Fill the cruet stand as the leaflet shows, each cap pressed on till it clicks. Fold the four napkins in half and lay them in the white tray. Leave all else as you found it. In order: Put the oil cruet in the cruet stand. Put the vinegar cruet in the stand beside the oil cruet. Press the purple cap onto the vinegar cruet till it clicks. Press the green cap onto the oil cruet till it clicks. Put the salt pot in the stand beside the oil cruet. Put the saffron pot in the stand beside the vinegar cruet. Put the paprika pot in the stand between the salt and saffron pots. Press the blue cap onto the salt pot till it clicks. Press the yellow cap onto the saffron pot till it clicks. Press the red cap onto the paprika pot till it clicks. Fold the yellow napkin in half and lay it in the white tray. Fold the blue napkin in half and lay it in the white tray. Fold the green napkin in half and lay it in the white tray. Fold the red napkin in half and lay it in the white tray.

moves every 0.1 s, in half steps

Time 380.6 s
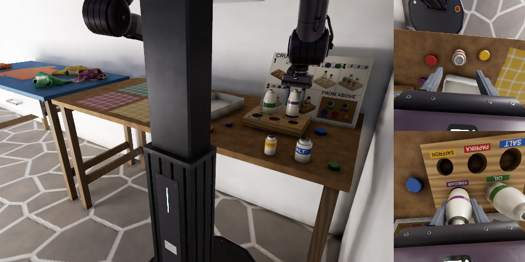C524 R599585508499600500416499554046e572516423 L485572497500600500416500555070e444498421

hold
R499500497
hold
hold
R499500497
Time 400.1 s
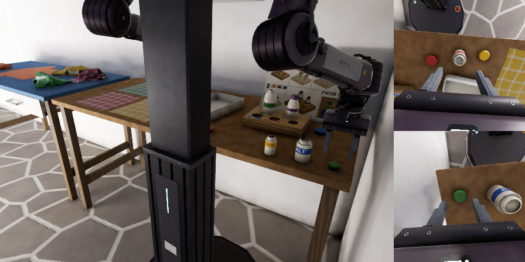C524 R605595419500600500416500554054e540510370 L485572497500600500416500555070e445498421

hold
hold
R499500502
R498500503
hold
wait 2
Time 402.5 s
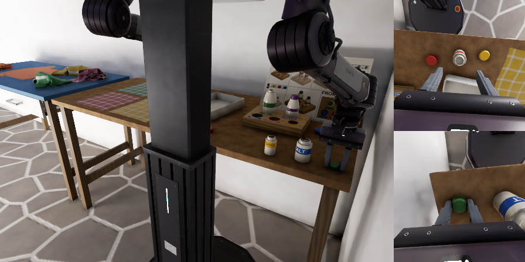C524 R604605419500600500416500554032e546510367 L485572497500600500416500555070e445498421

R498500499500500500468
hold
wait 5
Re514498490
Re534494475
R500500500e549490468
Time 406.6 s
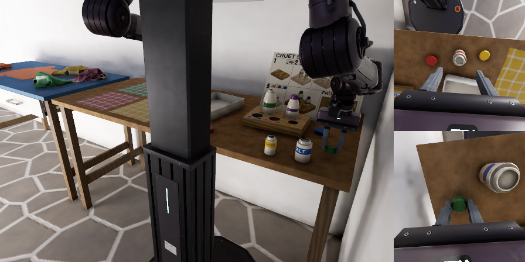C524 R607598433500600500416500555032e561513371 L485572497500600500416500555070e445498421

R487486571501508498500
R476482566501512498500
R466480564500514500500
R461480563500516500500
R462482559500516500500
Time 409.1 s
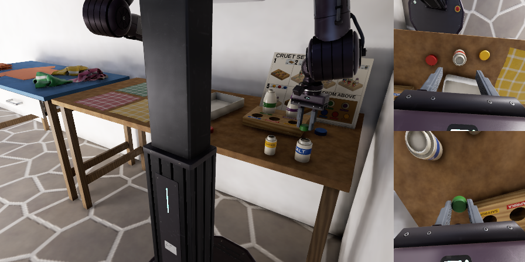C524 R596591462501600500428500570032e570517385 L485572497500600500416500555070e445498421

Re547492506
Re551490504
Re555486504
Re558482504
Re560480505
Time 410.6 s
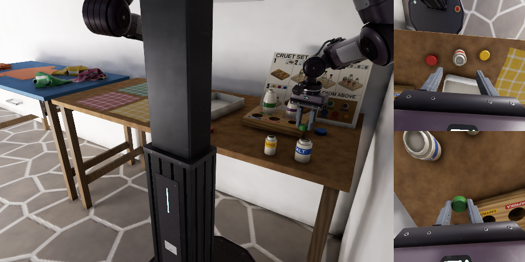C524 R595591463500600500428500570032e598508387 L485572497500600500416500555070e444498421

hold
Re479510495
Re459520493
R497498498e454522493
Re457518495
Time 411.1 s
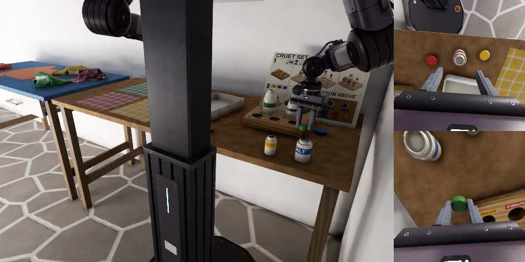C524 R595591462500600500428500570032e591511386 L485572497500600500416500555070e444498421

hold
hold
R501500498
hold
hold
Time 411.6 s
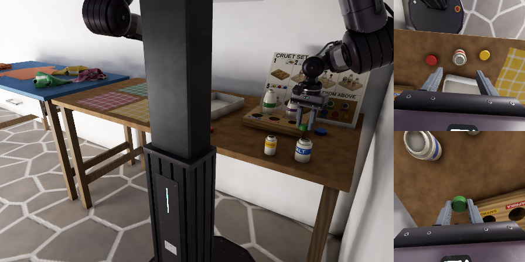C524 R595591462500600500428500570032e588513386 L485572497500600500416500555070e444498421

hold
Re478510500
Re460516499
Re457514499
Re468508500
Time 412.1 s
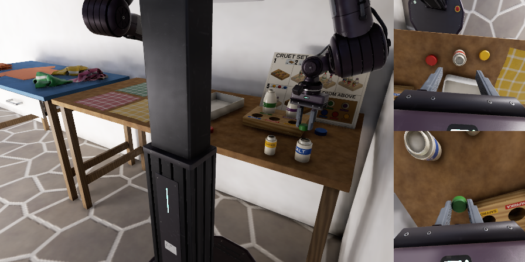C524 R595591462500600500428500570032e581515385 L485572497500600500416500555070e445498421

hold
hold
hold
B500500509
B500500525
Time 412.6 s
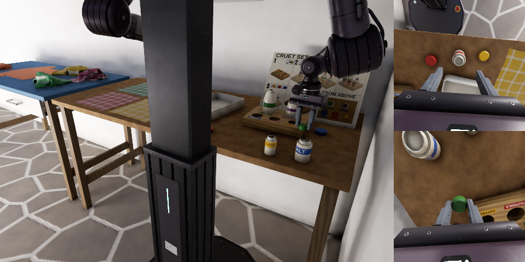C524 R594591464500600500427500568032e580515386 L484572497500600500415500553070e445498420

B500500538
B500500537
B500500523
hold
hold
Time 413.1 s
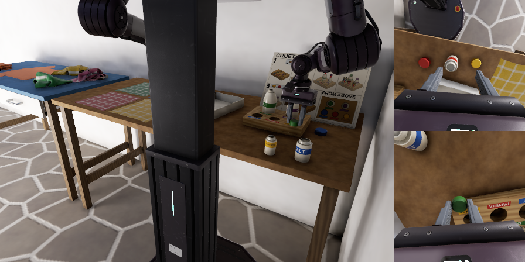C524 R590591472501600500421500562032e583515394 L477572494500600500411500545070e445498414

hold
hold
hold
hold
R497498500
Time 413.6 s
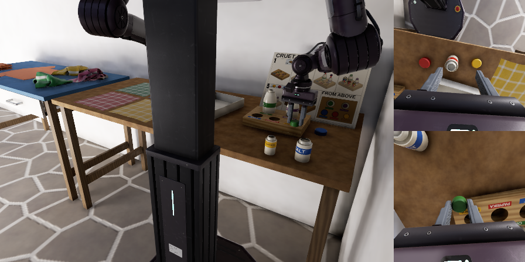C524 R590591472500600500421500562032e583515394 L477572494500600500411500545070e445498414

R498496506
R497494519e483508517
R494490532e468514531
R489486543e458516540
R486480556e450514546
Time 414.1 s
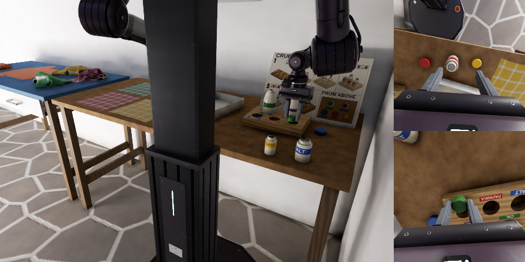C524 R589589480500600500421500562032e577518400 L477572494500600500411500545070e445498414

R481472568e444512552
R475464571e450508549
R472460569501502498500e462502541
R471458562e474498533
R467456551500502500500e482498530
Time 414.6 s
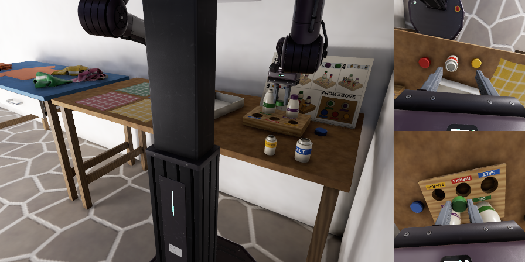C524 R581579499500600500422500563032e564520413 L477572495500600500411500545070e445498414

R465456544e488498526
R463458537e493498523
R467464529e497498519
R473472519500498500500
R484482510
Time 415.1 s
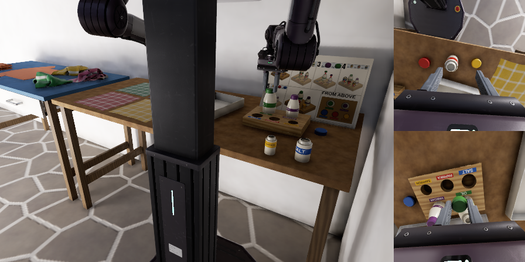C524 R573569508500600500422500562032e562519419 L477572495500600500411500545070e445497414

R492492503
hold
hold
R501498498
R505496510
R510496522
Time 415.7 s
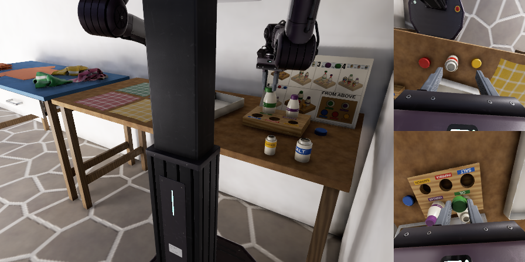C524 R573568509500600500422500562032e562519420 L477572494500600500411500545070e445497414

R517498533
R522498542
R522500542503500500500
R517502536
R510504519
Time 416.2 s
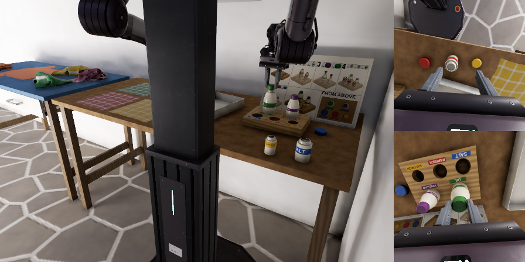C524 R578569520500600500422500562032e565516431 L477572495500600500411500545070e445497414

R505504504
hold
R498500496
hold
hold
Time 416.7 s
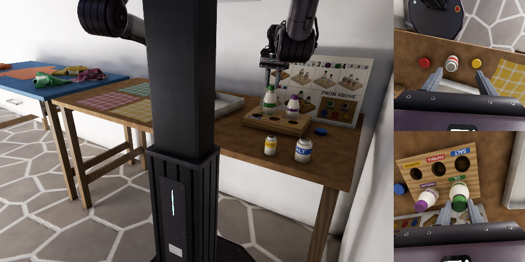C524 R578570521500600501422500562032e566516431 L477572494500600500411500545070e445497414

R501502498
R501506498
R501508498
R500508497
R500508497
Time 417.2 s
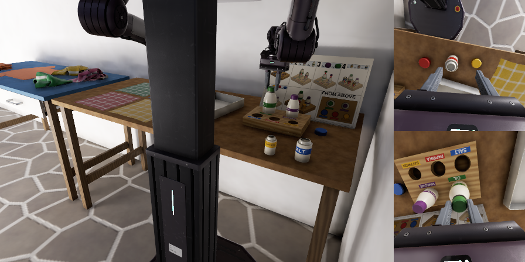C524 R578571521500600501422500562032e566516431 L477572495500600500411500545070e445497414

R500508497
R501508498
R501510498
R500514497
R500516497
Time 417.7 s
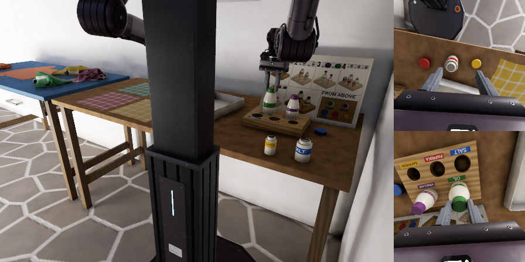C524 R578573521500600501422499562032e566516432 L477572494500600500411500545070e445497414

hold
hold
hold
R500510497
R501502496
R501498496
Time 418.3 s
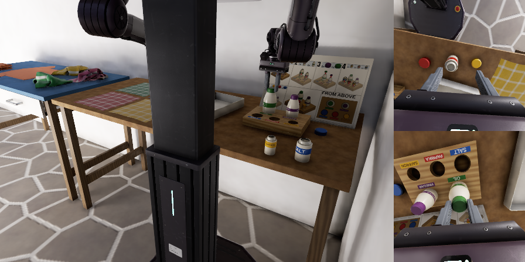C524 R578573521500600501422499562032e566516432 L477572494500600500411500545070e445498414

R500494497
R500490497
R500488497
hold
hold
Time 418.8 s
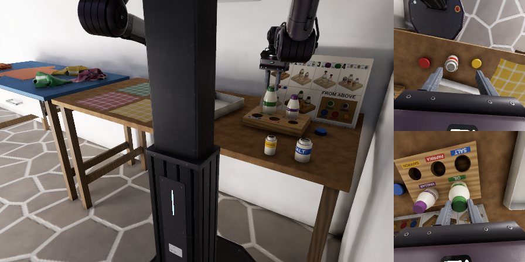C524 R578571521500600501422500562032e566516431 L477572494500600500411500545070e445497414

hold
R500502500
R498504499
R500504497
R500504497
R500502497
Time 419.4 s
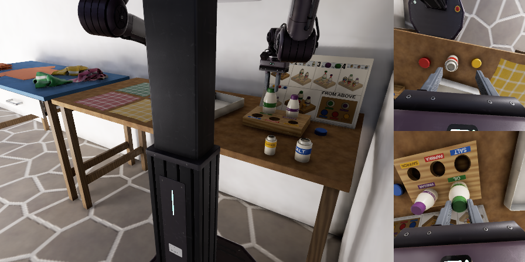C524 R578573521500600501422500562032e566516431 L477572495500600500411500545070e445497414

hold
hold
R500500497500500500534
hold
hold
hold
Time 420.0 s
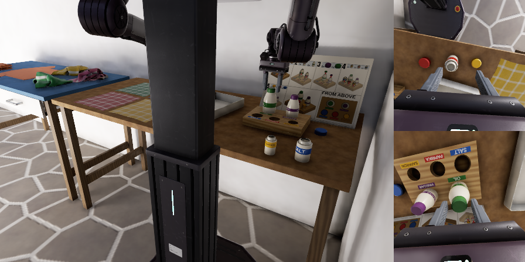C524 R578573521500600501422500562056e566516431 L477572495500600500411500545070e445497414

hold
hold
hold
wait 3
R490494484
R482488466
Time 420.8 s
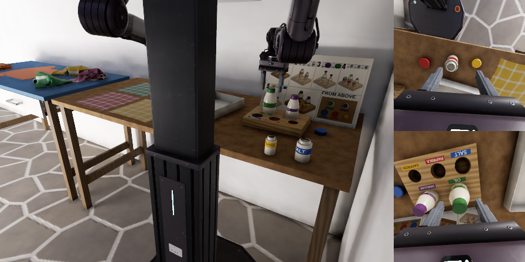C524 R577572519500600501422500562066e566517430 L477572495500600500411500545070e445497414

R479490445500498500500
R482494426498496499500
R491504418498494499500
R500514418499492502500
R505518417499492502500
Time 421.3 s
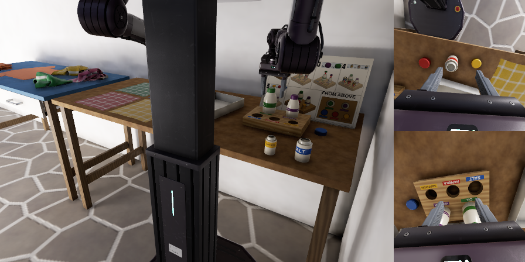C524 R574573498500600500418500558066e561520412 L477572494500600500411500545070e445497414

R505516417500492500500
R507514419500494500500
R508512417500494500500
R511510417
R514508417
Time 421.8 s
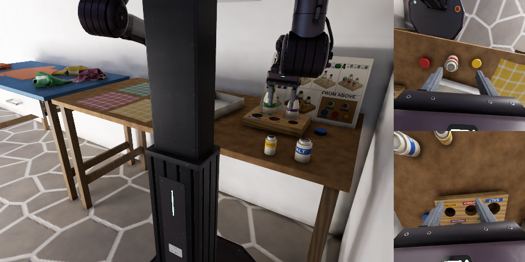C524 R577577476500600501416500554066e557517390 L477572494500600500411500545070e445498414

R515508418
R517508419
R517506419
R515506418
R517506417
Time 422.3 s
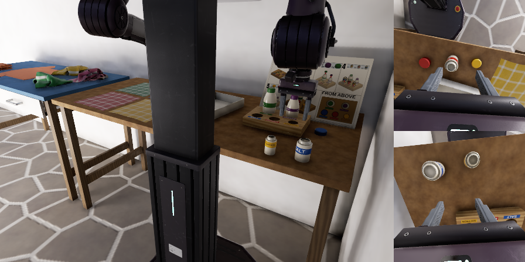C524 R581579453500600501416500554066e548510373 L477572494500600500411500545070e445498414

R515508418
R514516420
R512522425
R510524443
R507520461
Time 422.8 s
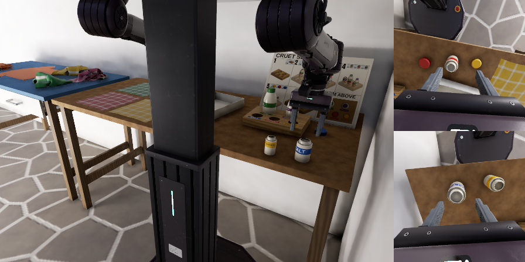C524 R585584434500600501416500554066e539501364 L477572494500600500411500545070e445498414

R504512480
hold
hold
hold
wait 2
R499500502
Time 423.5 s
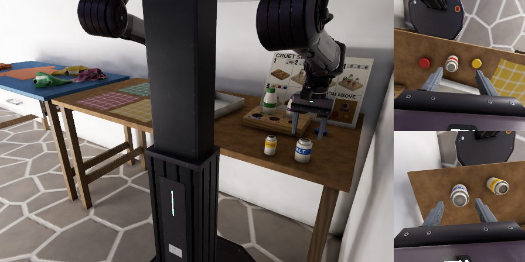C524 R585585432500600500416500554066e539500363 L477572494500600500411500545070e445498414

hold
hold
R500514500
R498528499
R498540499
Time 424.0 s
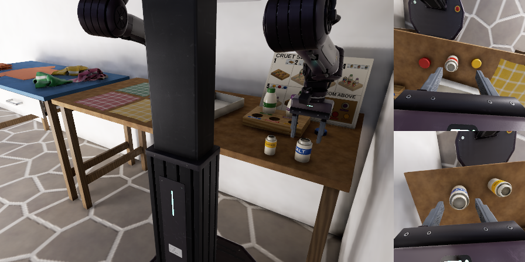C524 R585589432500600500416500554066e541500362 L477572494500600500411500545070e445498414

R500546500e541508493
R500538500
R500524500
hold
hold
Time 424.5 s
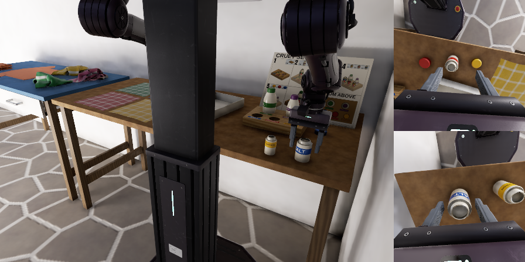C524 R585596432500600500416500554066e548502362 L477572494500600500411500545070e445498414

hold
R498500499
R500500500498500499460
R500500500498500499460
R500500500500500500460
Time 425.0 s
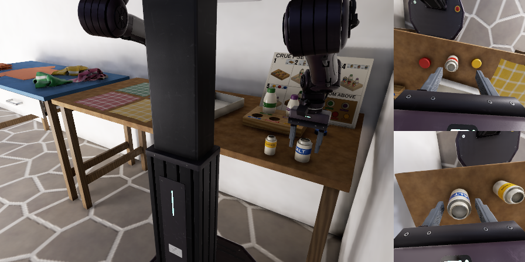C524 R585597432500600500416501554066e549502361 L477572494500600500411500545070e445498414

hold
R498500499500500500460
R500500500500500500460
R500500500500500500490
R500500500500500500490
R500500500500500500490
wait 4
R500484506
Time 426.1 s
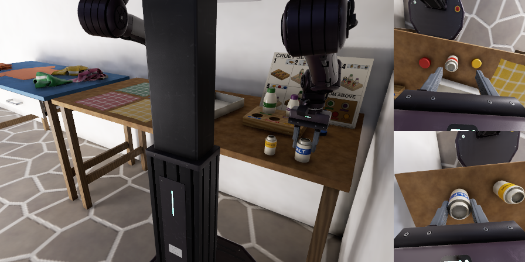C524 R585597432500600500416500554044e549502361 L477572494500600500411500545070e445498414

R504466514
R504456530
R501454548
R495466564
R491478574
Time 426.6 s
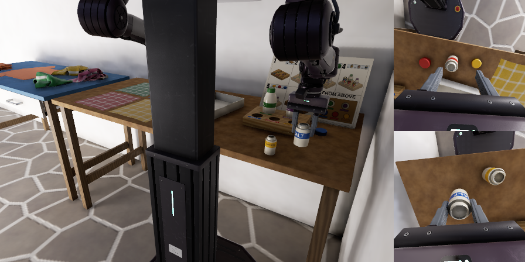C524 R585586443500600500416500554044e546506367 L477572494500600500411500545070e445498414

R493484576
R490486576
R483488575
R479490574
R473494572
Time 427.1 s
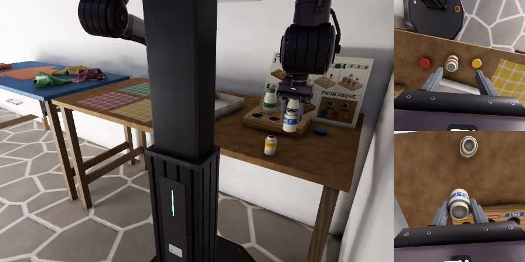C524 R581583464500600499416501554044e555514380 L477572494500600500411500545070e445498414

R470496572
R470496572
R471496567
R474496554
R481496537
